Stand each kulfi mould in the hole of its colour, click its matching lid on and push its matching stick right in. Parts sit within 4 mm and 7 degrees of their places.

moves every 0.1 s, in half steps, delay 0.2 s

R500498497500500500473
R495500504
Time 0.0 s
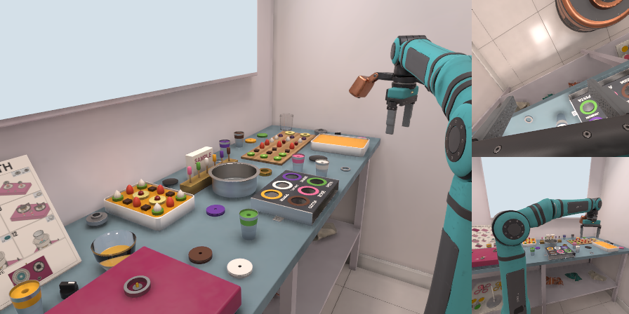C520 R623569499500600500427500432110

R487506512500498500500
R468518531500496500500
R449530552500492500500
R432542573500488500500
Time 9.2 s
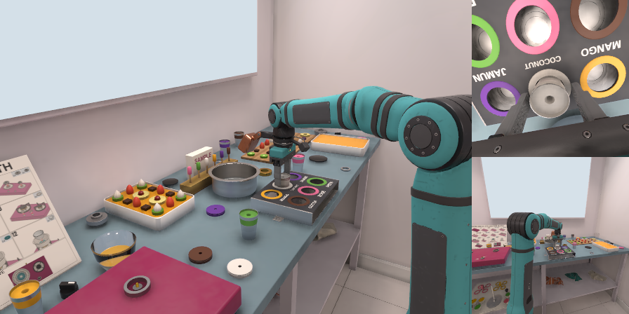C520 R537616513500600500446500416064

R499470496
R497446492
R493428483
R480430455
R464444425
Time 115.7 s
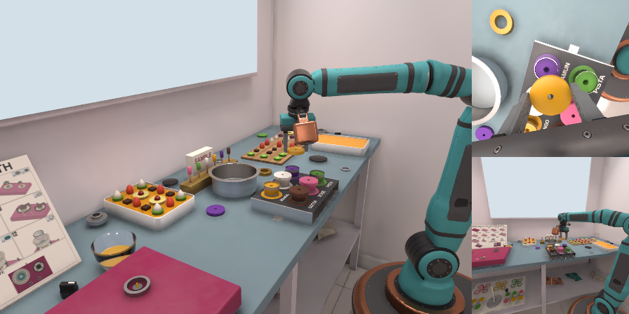C520 R546594519501599514600500497060

R413546393500502500500
R420544402
R439536424
R458528449
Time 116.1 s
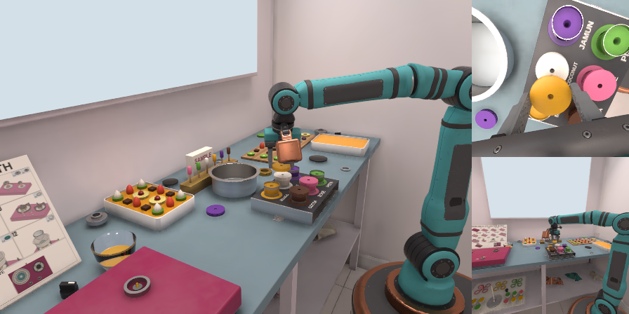C520 R530603500502599514600499496060

R477516472
hold
hold
hold
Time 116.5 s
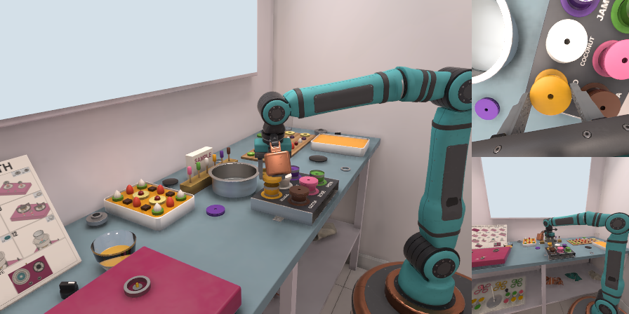C520 R526606496501599514600499496060

hold
R502498499
hold
hold
R503498500
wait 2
R504504502
R505512504
R505522504
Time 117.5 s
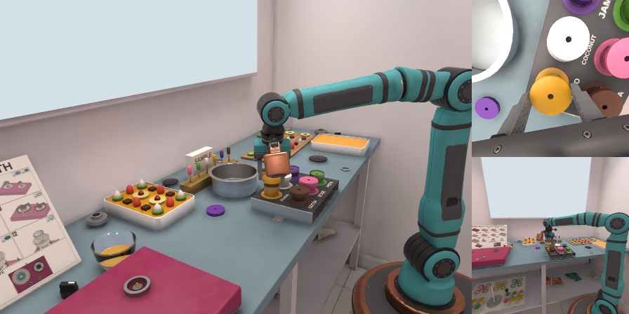C520 R525606496501599514600499496060

R504526502
R504530502
R504530502
R504530502
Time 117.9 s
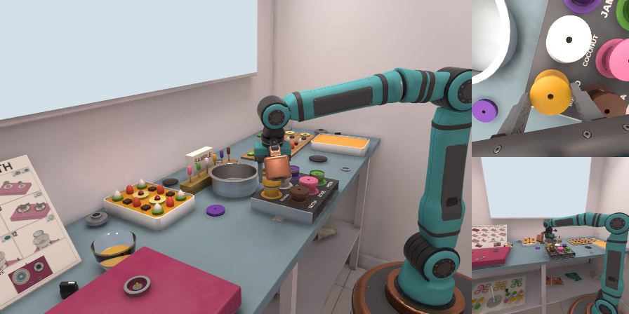C520 R526610496501599513600500496061

R503528500
R503530500
hold
hold
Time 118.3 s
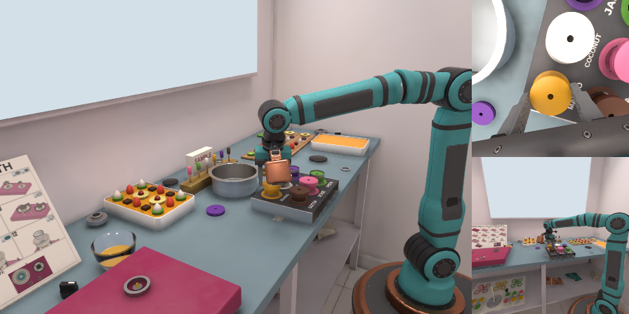C520 R526611496500599514600500496060

R504528505500500500500
hold
hold
R502514503
R502502503500500500511
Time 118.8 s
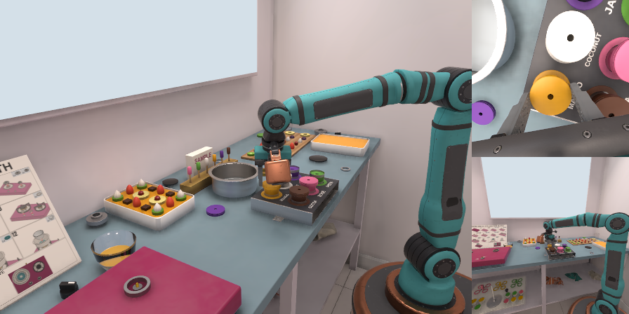C520 R526611496500599514600500496060

R502498503
hold
hold
R504490499
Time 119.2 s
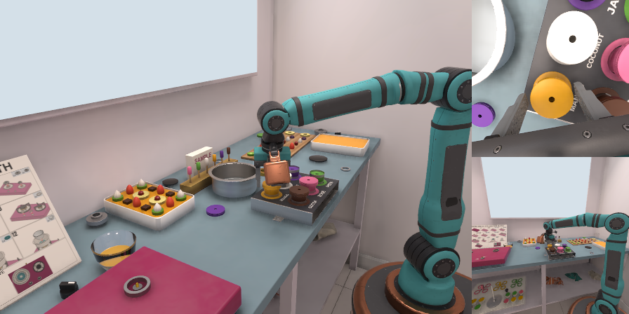C520 R526612497500599513600500496071

R503484500
R502470499500502500500
R490454497498508501500
R472444493497514500500
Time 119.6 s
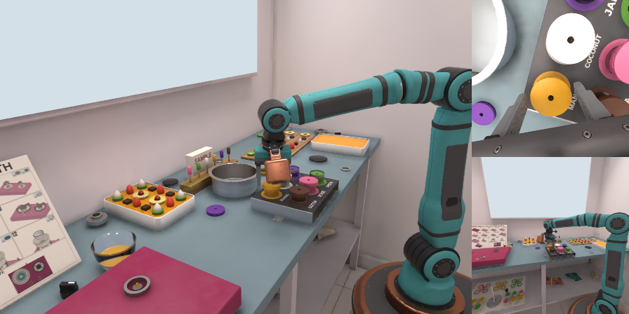C520 R526610496500599514600500496071

R440454487494524499500
R407474479493530500500
R382496475491536502500
R370512472490538503500
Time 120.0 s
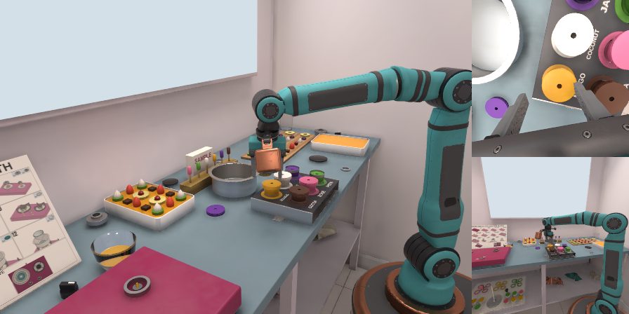C520 R518603495502599511599500485071

R366520470488540504500
R366524470489540506514
R375530473491538504500
R391536476492534506500
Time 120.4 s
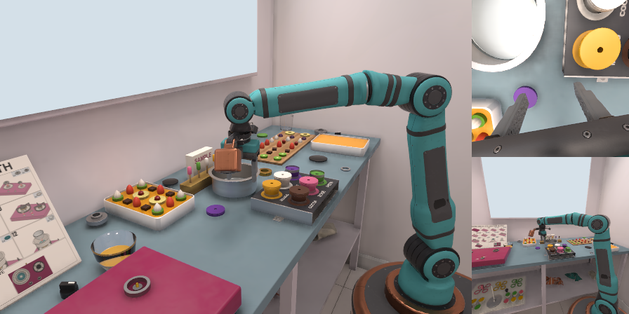C520 R493606490502600504592500461081

R423538483494528505500
R456534490495518504500
R482522496498510504500
hold
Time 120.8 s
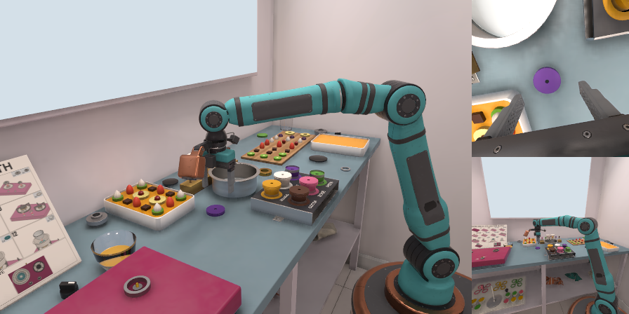C520 R480613487501600500585499448085

hold
hold
R502496499500500500500
hold
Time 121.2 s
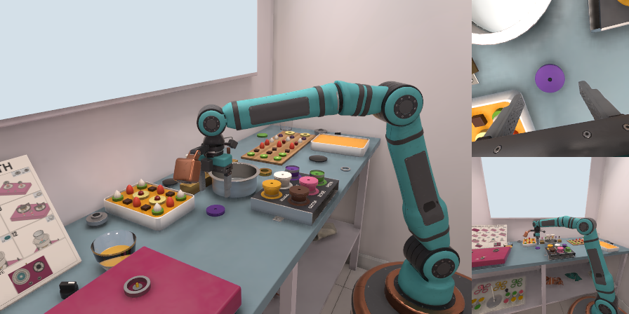C520 R480614487500600500585500447085

hold
R506502498
R508508497
R509522496
R508534497
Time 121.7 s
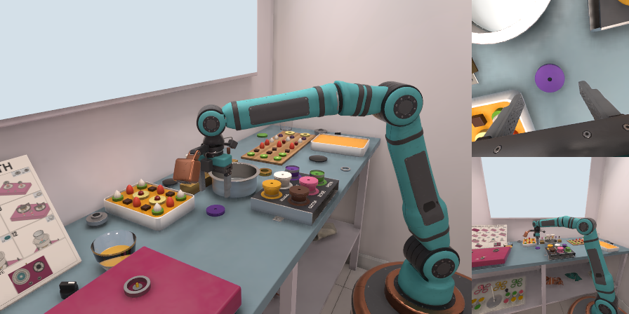C520 R480615487500600500585500447085

R506548498
R504554499
R503556500
R503552500
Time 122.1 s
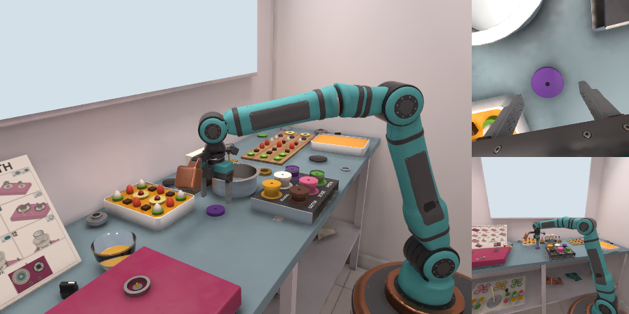C520 R481621486500600500585500447085

R503540500
R503526500
R503514500
hold
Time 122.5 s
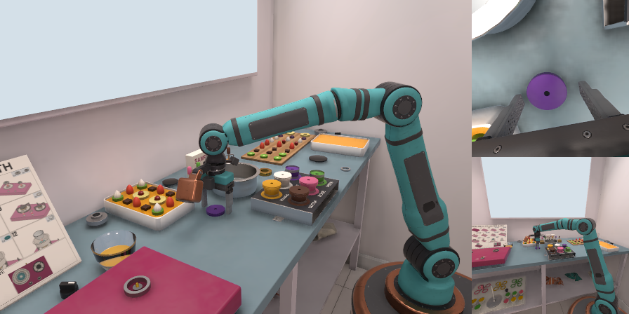C520 R481629487500600500585500447085

hold
R503498500500500500460
R503496500500500500460
R502496499500500500460
